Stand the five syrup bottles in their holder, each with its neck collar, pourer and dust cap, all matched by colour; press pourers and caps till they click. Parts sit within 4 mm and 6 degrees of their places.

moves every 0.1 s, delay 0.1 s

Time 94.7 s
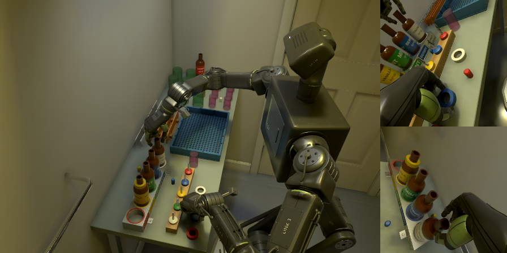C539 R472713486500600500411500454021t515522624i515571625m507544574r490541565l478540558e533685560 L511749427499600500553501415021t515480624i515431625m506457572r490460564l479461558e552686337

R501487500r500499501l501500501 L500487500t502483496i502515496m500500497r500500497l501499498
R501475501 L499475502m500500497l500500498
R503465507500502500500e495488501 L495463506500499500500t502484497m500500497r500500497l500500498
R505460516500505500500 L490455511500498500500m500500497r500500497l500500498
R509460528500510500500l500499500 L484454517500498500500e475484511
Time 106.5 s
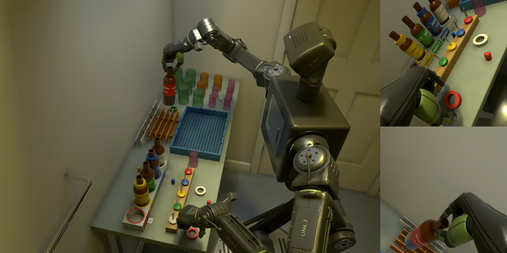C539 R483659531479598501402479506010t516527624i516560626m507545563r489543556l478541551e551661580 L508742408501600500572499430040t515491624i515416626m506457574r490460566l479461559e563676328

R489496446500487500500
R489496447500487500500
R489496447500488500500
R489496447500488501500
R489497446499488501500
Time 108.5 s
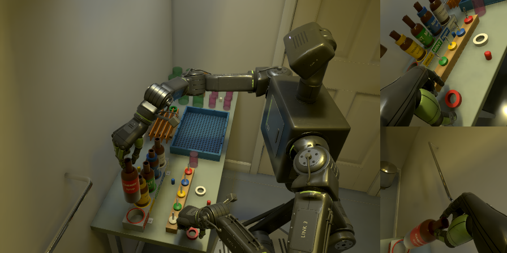C539 R457678420486598486431480431010t516527624i516560626m507545563r489543556l478541551e508661511 L508742408501600500572499430040t515491624i515416626m506457574r490460566l479461559e564676328

R502536502
R502528502e501507505
R501522502
R501517501
R502510501
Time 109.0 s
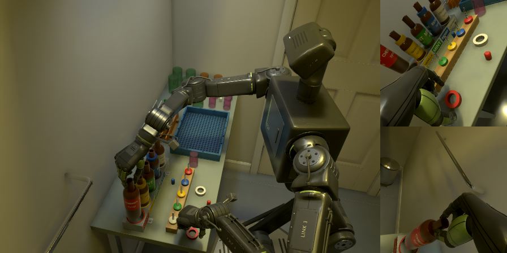C539 R457699419486598485431479431010t516527624i516560626m507545563r489543556l478541551e509671513 L508742408501600500572499430040t515491624i515416626m506457574r490460566l479461559e564676328

hold
R501498502
hold
hold
hold
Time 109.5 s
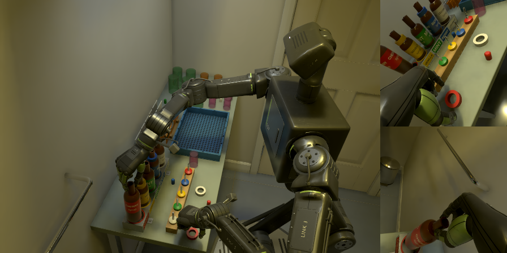C539 R457701419486598485431479431010t516527624i516560626m507545563r489543556l478541551e509671513 L508742408501600500572499430040t515491624i515416626m506457574r490460566l479461559e564676328

R501498502 L501499502
R501497503 L501499503
R502497503
hold
hold
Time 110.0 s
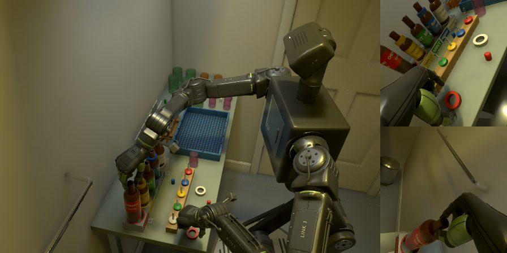C539 R457701420486598485431479431010t516527624i516560626m507545563r489543556l478541551e509671514 L508742408501600500572499430040t515491624i515416626m506457574r490460566l479461559e563676328

R501500502
R501502502501500499500
R501503502
R501502501501500499500
R500502502501500499500
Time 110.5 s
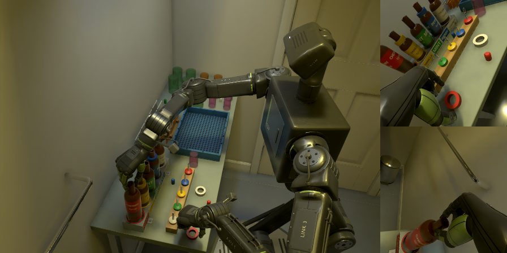C539 R457702420487598486431481430010t516527624i516560626m507545563r489543556l478541551e509672514 L508742408501600500572499430040t515491624i515416626m506457574r490460566l479461559e563676328

R501502502501500499500
R501504502
R501505501
R501502501
R502499501500500500500
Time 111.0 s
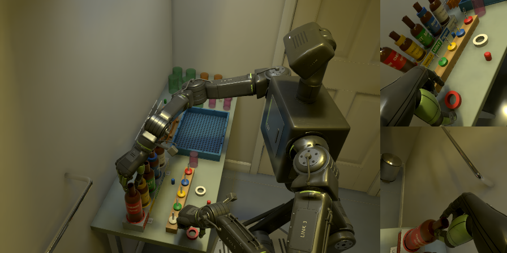C539 R457705421488598487431483430010t516527624i516560626m507545563r489543556l478541551e509672513 L508742408501600500572499430040t515491624i515416626m506457574r490460566l479461559e563676328

hold
hold
R501503501
R502508501
R502512500
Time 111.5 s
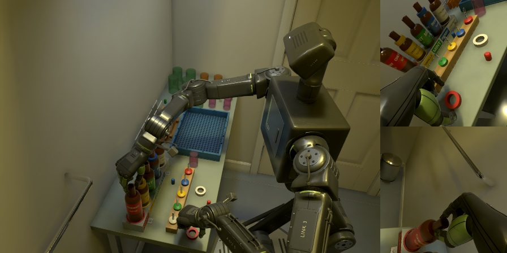C539 R457707421488599488431483430010t516527624i516560626m507545563r489543556l478541551e510673513 L508742408501600500572499430040t515491624i515416626m506457574r490460566l479461559e563676328

R502514500
R502512500
R502507501
R502502501
hold
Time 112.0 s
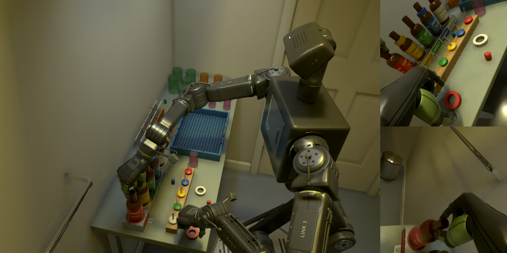C539 R457713420488598487431483430010t516527624i516560626m507545563r489543556l478541551e510676513 L508742408501600500572499430040t515491624i515416626m506457574r490460566l479461559e563676328

hold
Rt500514496i502487495 L501503501501500501500t500495500i500504500
R500499501t500505499i501496499 L501508501
Rt500499500i500501500 L501512501500500501500i500504500
Rt500496500i500503500 L501513501t500496500i500505500
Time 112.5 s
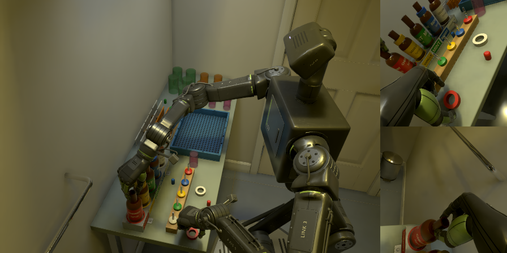C539 R457713420488599487431483430011t516527624i516562626m507545563r489543556l478541551e510676513 L508745408500600501572501430035t515487624i515419626m506457574r490460566l479461559e564677328

Rt500495500i499504500 L501510501i500505500
Rt500492500i500511499m500498503r500498504l500500503 L501507501t500497500i500505500
Rt500497500i500509499m500497505r500499503l500499503 Lt500496500i500505500
Rt499500500i500505500m499499509r500498507l501498506 L500500501t500496500i500506500
Rm499500506r500499504 Lt500496500i500506500
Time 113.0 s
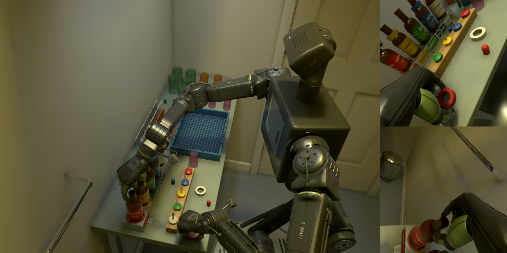C539 R457713420488599487431483430022t516520624i515571625m507543566r490542559l478541553e510676513 L508750408499600501572501430027t515483624i515425626m506457574r490460566l479461559e564679329

Ri500499500m500501505r500500504l500500503 Lt500496500i500506500
Rr500500502l500500502 Lt500500499i500502500
Rr500500502 Lt500494499i500507498m500500499r500500499
Rm500500501 Lt501488498i501512497m500500497r500500497l500500498
Rr500500501l501500501 Lt501483497i502516496l501500497
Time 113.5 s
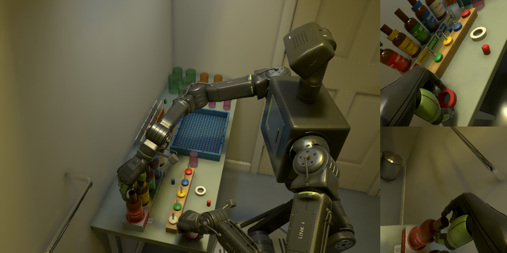C539 R457713420488599487431483430021t515522624i515572625m507543573r490541565l478539559e510676513 L508750408499600501572501430022t515481624i515431625m506457574r490460566l479461559e563679329

R501497501t500494500i499506500r500499501 L501496501i502514496m500500497r500500497
R501487501t500487500i499513500 L501485501t501483497i502516496m500500497r500500497l501499497
R502476502i500512500 L499472501m500500497r500500497
R503470508500501500500 L493460502500498500500m500500497r500500497l500500498
R504470516500502500500 L485452503500497500500m500500497r500500497l500500498e490483499
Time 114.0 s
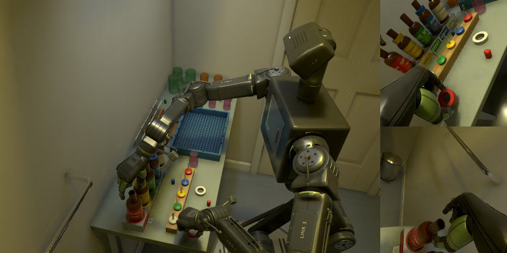C539 R458706420488599488430483430038t515510625i515584625m507543574r490540566l479539559e509672514 L507741408499600501572501431021t515480624i515431625m507456569r490460561l479460555e563675328

R505475531500505500500 L477450504499496500500e483485503
R508482545500508499500 L472452506499494500500m500500497r500499498l500499498e478489507
R509489553501509499500 L467456507500493500500e474489510
R510495554501509498500 L463460507500493500500
R510498553501509498500 L460464508500493500500m500499498r499499499l500499499
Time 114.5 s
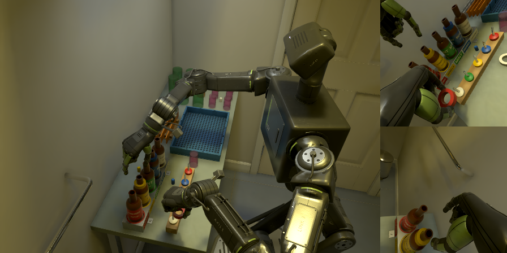C539 R461696442487599490422484439040t515509624i515585625m507543574r490540566l479539559e513669535 L492716411499600501579501439021t515480624i515431625m507456564r491459558l479460552e551668332

R510500553502508498500 L457467509500493500500
R510503554502508498500e520504540 L453472509500493500500
R509505554501509498500 L452478511500492500500r500499499
R509506553501509499500 L453487512499493501500
R509506553501509499500 L456494511499494501500
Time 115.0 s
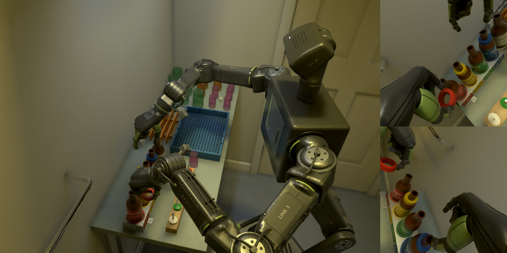C539 R466698471489599494413487453040t515509624i515585625m507543574r490540566l479539559e524670557 L466701416500600501587500450021t515480624i515431625m507455563r490458556l478459551e533665346

R509507553501509498500 L466501507500495501500
R509507553500509498500 L478505504500497501500
R510508552500509499500 L491504501
R509509552501509499500 L499501500
R509510552501509498500 L501499499500499501500
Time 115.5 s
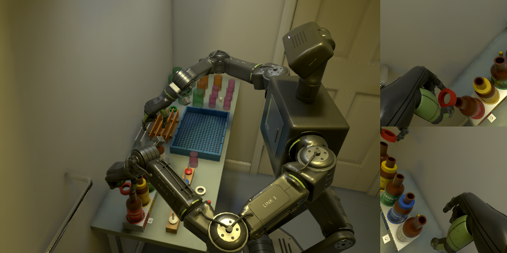C539 R471703501490599496405489469040t515509624i515585625m507543574r490540566l479539559e543669575 L452702419500600500589500455021t515480624i515431625m507455563r490458556l478459551e527665353

R508510551501509499500
R507511551501509499500
R508512552501509498500 L501500500
R508512552500508498500
R508513551500508499500
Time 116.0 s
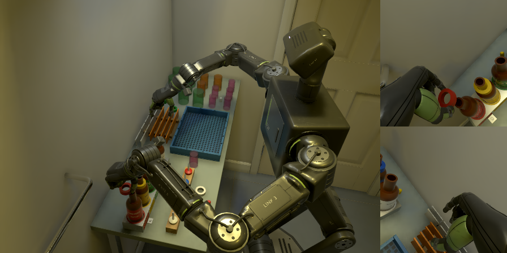C539 R475710530493600499401493486040t515509624i515585625m507543574r490540566l479539559e563664585 L452702419500600500590501456021t515480624i515431625m507455563r490458556l478459551e527666353

R508514550501509499500
R508515550501509499500
R507516550500509499500
R507517549500509498500
R507518549501508498500
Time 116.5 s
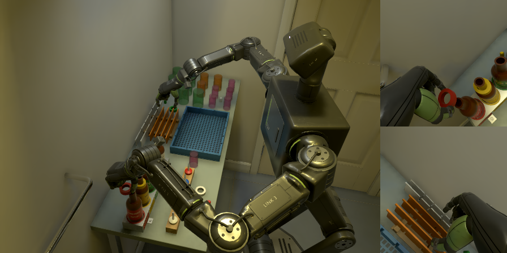C539 R479718558495600500400495503040t515509624i515585625m507543574r490540566l479539559e576659588 L452702419500600500590501456021t515480624i515431625m507455563r490458556l478459551e527666353

R507519549501508498500
R507522547500508498500
R506525545500508498500
R505527540500507498500
R504528532500506499500
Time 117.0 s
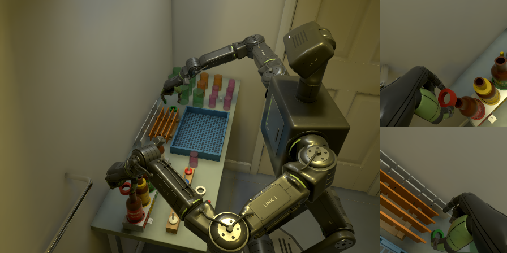C539 R482732585499600500402499518040t515509624i515585625m507543574r490540566l479539559e578659588 L452702419500600500590501456021t515480624i515431625m507455563r490458556l478459551e527666353

R504525520 Lt500483497r500499499
R503518509501502500500
R501508502
hold
hold
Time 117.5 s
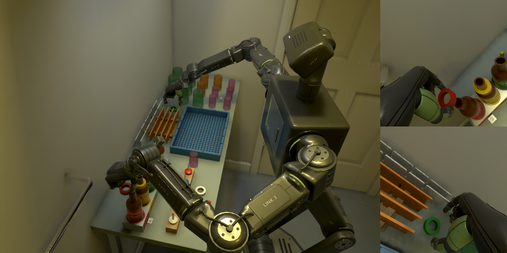C539 R483742593500600500403500523040t515509624i515585625m507543574r490540566l479539559e576662588 L452702419500600500590501456021t514479625i515431625m507455563r490457556l478459551e527666353

hold
hold
R501498498 L501499498
R501498497 L501499497
hold
hold
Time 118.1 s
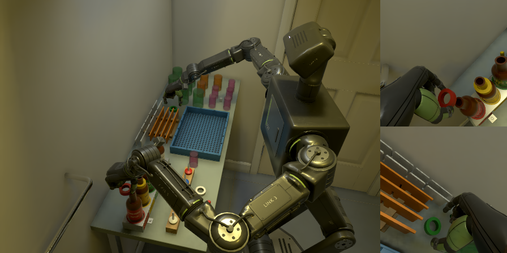C539 R483742593500600500403500523040t515509624i515585625m507543574r490540566l479539559e576662588 L452702419500600500590501456021t514479625i515431625m507455563r490457556l478459551e527666353

hold
L508503502501500499500
L514507505501500498500
L512508504501500498500
L506507501
R501499499 L503505499
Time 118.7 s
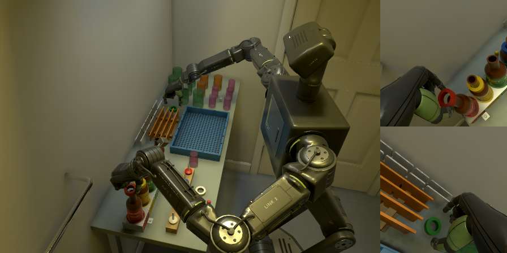C539 R483742593500600500403500523040t515509624i515585625m507543574r490540566l479539559e576662588 L456705420502600501590499456021t514479625i515431625m507455563r490457556l478459551e528667352

L502504499e501500499
L501504499e500499500
L501503499
hold
L501500499
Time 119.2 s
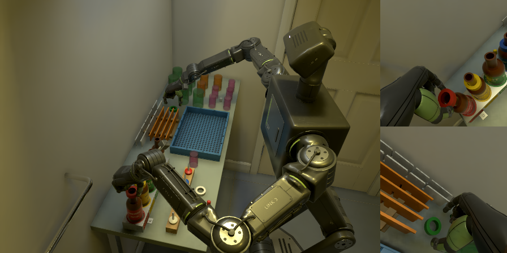C539 R483742593500600500403500523040t515509624i515585625m507543574r490540566l479539559e576662588 L457708420502600502590499456021t514479625i515431625m507455563r490457556l478459551e528668352

hold
hold
L501504500
L501510500
L501515499
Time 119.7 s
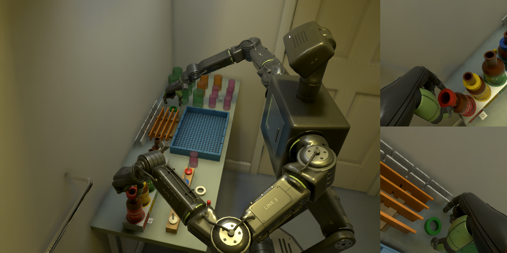C539 R483742592500600500403500523040t515509624i515585625m507543574r490540566l479539559e576662588 L457709421502600502590499456021t514479625i515431625m507455563r490457556l478459551e528668352

L501516498
L501514499
L501510499
L501504499
hold
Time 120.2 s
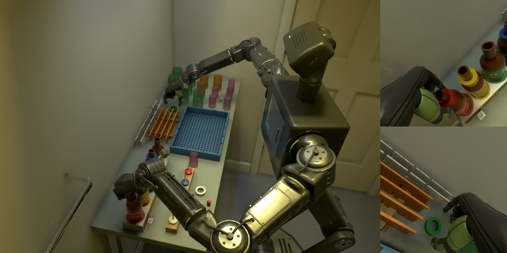C539 R483742592500600500403500523040t515509624i515585625m507543574r490540566l479539559e576662588 L457717421502600502590499456021t514480625i515431625m507455563r490457556l478459551e529672352

Lt502484496
L501501499
hold
hold
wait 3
R501503498t500506500i500495500 L501499499t501486497i502512497
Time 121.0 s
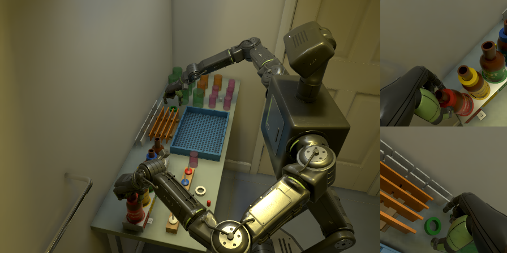C539 R483742593500600500403500523040t515509624i515585625m507543574r490540566l479539559e576662588 L457717420502600502590499456021t514480624i515432625m507455563r490457556l478459551e529672352

R501508497500500501500t500507500 Lt501495499i501505499
R501511497i500495500 L501499500t500501500i500499500
R501512498t500504500i500495500 Lt500503500i500497500
R502510498i500495500 Lt500504500i500495500
R501506499t501503500i500495500 Lt500509500i500488500m500501505r500501502l501502502
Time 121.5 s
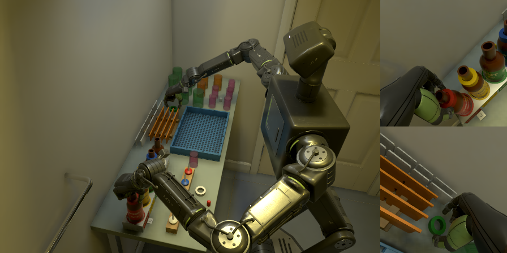C539 R483747592499600500403499523030t515516624i515579625m507543574r490540566l479539559e574664588 L457717421502600502590499456025t514482624i515430625m507455563r490457556l478459551e529672352

R501502499t501504500i500495500 Lt500506500i500491500m500501506r500502506l500502505
R501500499t500504500i500495500 Lt500502500m500500507r500501505l500502505
Rt500504500i500495500 Lt501498500m500500506r500501503l500500503
Rt499500500i500499500 Lm500500506r500502504l501500502
Rt500506499i500495499
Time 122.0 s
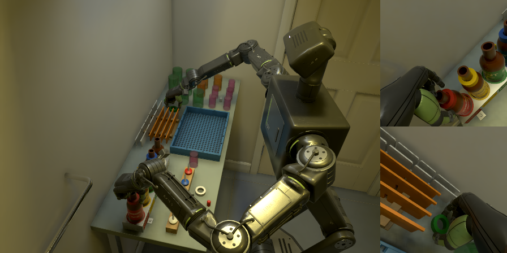C539 R483749592499600500403499523023t515520625i515572625m507543574r490540566l479539559e574665587 L457716421502600502590499456035t514488624i515419625m507456570r490459561l478461556e529672352

Rt501512498i501489498m500500497r500500497l500500497 Lm499500504l500500502
Rt502516496i502485496 Lm499499504r500500502l500500502
Rm500500497r500500497l501500497 Lm499499504
Rt501516496i502484496m500500497r500500497l501501498 Lm500499504r500499501
Rm500500497l501501498
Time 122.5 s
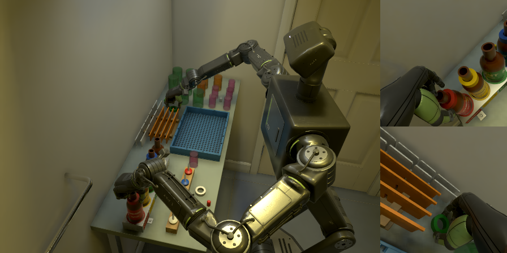C539 R483749592499600500403499523020t516522624i515571625m507543571r490540563l479539557e574665587 L457716421502600502590499456034t515487624i515419625m506457574r490461565l479461559e529672352

R501496499m500500497r500500497l500500498 L501499499t500505500i500496500
R501486499m500500497r500501497l500500498 L501489499
R500474498 L502477498t500504500
R499463490500499500500m500500497r500501498l500501498 L504466494500502500500m500500499
R498458480500497500500 L507464487501503500500m500500498
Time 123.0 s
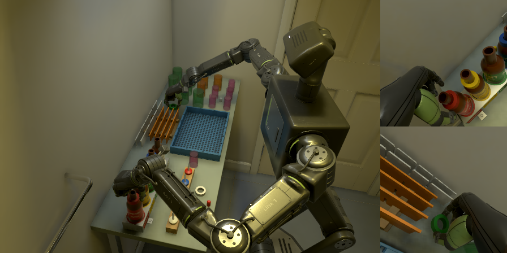C539 R483742591499600500403499523020t516522624i515570625m507543566r490541558l478540553e577661588 L457709420502600502590499455040t515491624i515416625m506456577r490460566l479461559e529668351

R496459469500496500500 L515477474500506501500m500500498e516487479
R495464461500495500500t500516497m500501499r500501499l500501499 L523496461500510501500
R494469456500494500500 L526510456500512500500
R493473454499493500500 L526519458500512500500
R492477453499493500500m500501499r500501499 L526525461500511500500
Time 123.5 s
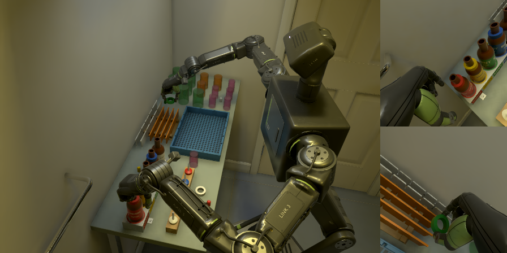C539 R480724574499600500401499515021t515522624i515570625m507544564r490542557l478542552e577659588 L465704405501600501583500443041t515492624i515415625m506456575r490460566l479461559e540666339

R492479453500493500500e481505497 L526528463500511500500
R492480452500493500500e477505495 L524528466500510500500
R492481451500493500500 L522527471500509500500
R493484450500493499500 L517522478499507500500
R493484450499493499500 L511514486499505500500
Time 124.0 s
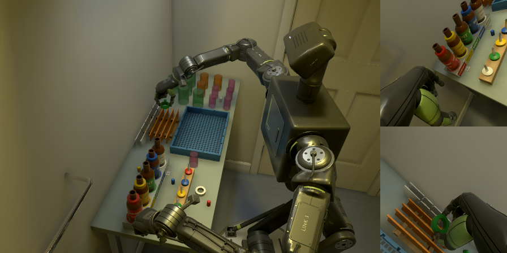C539 R476713548499600500400499501021t515522624i515570625m507545563r490543556l478542551e567662586 L478719386501600501570500428041t515492624i515415625m506456575r490460566l479461559e558669328

R493485450499492500500 L506506494500502500500
R493487450500492500500 L502501499
R493487451500492500500
R493487450500492500500 L501499500
R493488449500492500500
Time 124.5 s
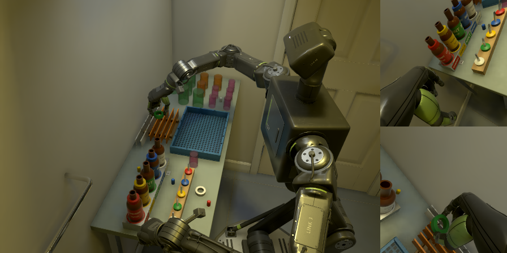C539 R471704518500600500401500485021t515522624i515570625m507545563r490543556l478542551e544667576 L481723382500600500567500426041t515492624i515415625m506456575r490460566l479461559e562669327

R493490449500492500500
R493491449500492500500
R493492450500492501500
R493493450499492501500
R493494449499491500500
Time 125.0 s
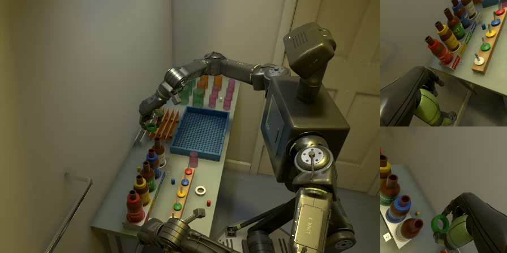C539 R466700489500600500405500470021t515522624i515570625m507545563r490543556l478542551e526669559 L481723382500600500567500426041t515492624i515415625m506456575r490460566l479461559e562669327

R494496449500491500500
R494498450500492501500
R494501453500493501500
R495504458500493500500
R496505470499495500500
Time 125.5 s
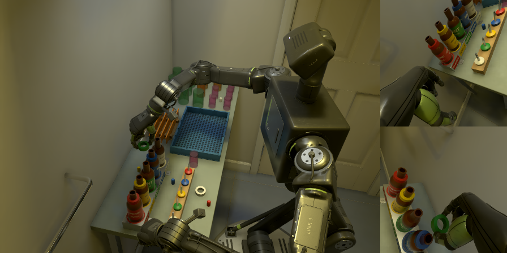C539 R462699464500600500410500457021t515522624i515570625m507545563r490543556l478542551e516668542 L481723381500600500567500426041t515492624i515415625m506456575r490460566l479461559e562669327

R498504482499497501500
R500503492
hold
hold
hold
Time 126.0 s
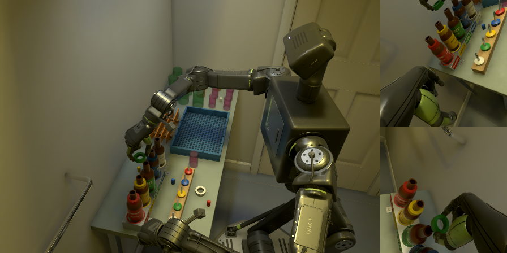C539 R460702454500600500412500452021t515522624i515570625m507545563r490543556l478542551e513669534 L481723382500600500567500426041t515492624i515415625m506456575r490460566l479461559e562669327

hold
hold
R501499502 L501499502
R501499503
hold
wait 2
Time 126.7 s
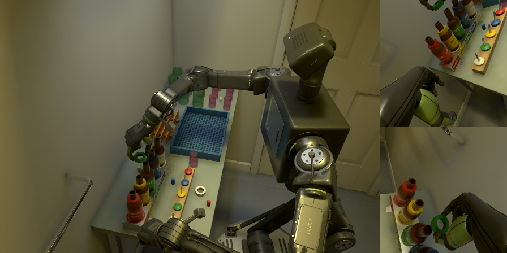C539 R460702454500600500412500452021t515522624i515570625m507545563r490543556l478542551e513669535 L481723382500600500567500426041t515492624i515415625m506456575r490460566l479461559e562669327

R507502500
R513506499
R514508499
R510507500
R506505501
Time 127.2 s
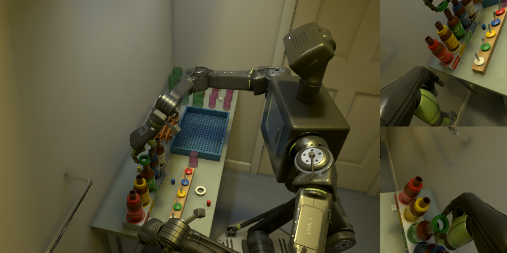C539 R465705454499600500412499452021t515522624i515570625m507545563r490543556l478542551e513671536 L481723382500600500567500426041t515492624i515415625m506456575r490460566l479461559e562669327

R503504501
R501503501
R500502501
R501502501
R501502501
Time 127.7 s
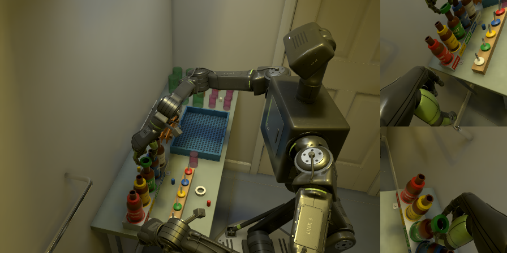C539 R465707454500600500412500452021t515522624i515570625m507545563r490543556l478542551e514672536 L481723382500600500567500426041t515492624i515415625m506456575r490460566l479461559e562669327

R501501501
hold
hold
hold
R501504501
R501511501
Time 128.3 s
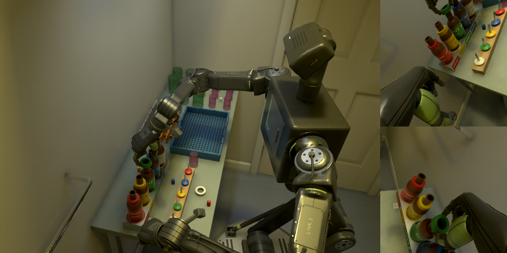C539 R465708453500600500412500452021t515522624i515570625m507545563r490543556l478542551e514672536 L481723382500600500567500426041t515492624i515415625m506456575r490460566l479461559e562669327

R501515501
R501516501
R501513501
R502510501
R501505501
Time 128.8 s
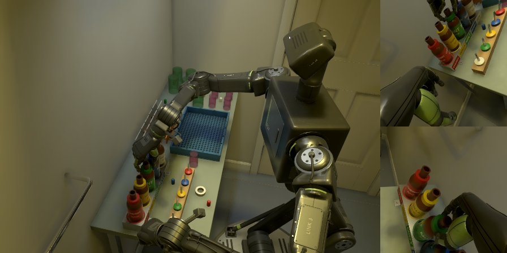C539 R465717453500600500412500452021t515522624i515570625m507545563r490543556l478542551e515677537 L481723382500600500567500426041t515492624i515415625m506456575r490460566l479461559e562669327

hold
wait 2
R501499501t501508499i501492499
R501498501t500501500i500499500
Rt500498500i500502500
R501497501t500496500i500504500
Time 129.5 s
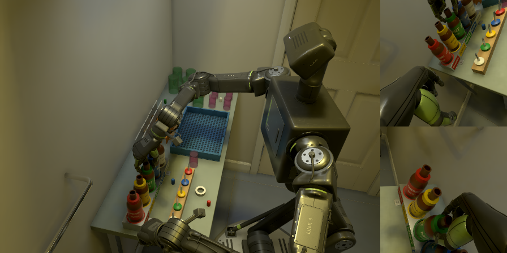C539 R465717453500600500412500452022t515521624i515571625m507545563r490543556l478542551e515677537 L481723382500600500567500426041t515492624i515415625m506456575r490460566l479461559e562669327

R501488501t500492500i500508500m500499503r500499502l500499501
R501476501i500508500m500499507r500497503l501498505
R504468500t500496500i500505500m500498507r500498506l500499503
R510467498500498500500m500499507r500499504l501498503
R523479494500493499500m500500505r500500503l501498503
